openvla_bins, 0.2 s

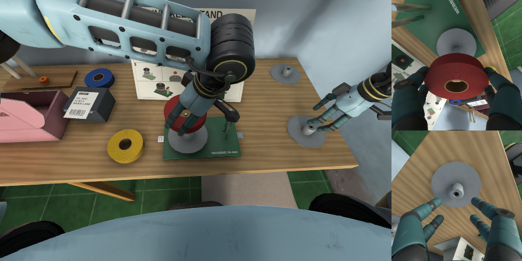R 397 -42 509, -17 38 91, -58 71 -41, 51, tips 18 -34 131, 19 33 131, -19 33 131, -19 -33 131. L -18 -47 423, -29 28 91, -58 71 -41, 96, tips 19 56 132, 19 -57 132, -19 -62 131, -19 62 131. Base. Camera 1305, 0 -50 -87

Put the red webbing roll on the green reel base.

128 128 128 128 128 128 118 128 128 128 128 128 128 128 128 128 128 128 128 128 140 148 128 128 128 186 128 128 128 128 128 128 128 128 128 128 128 128 128 128 128
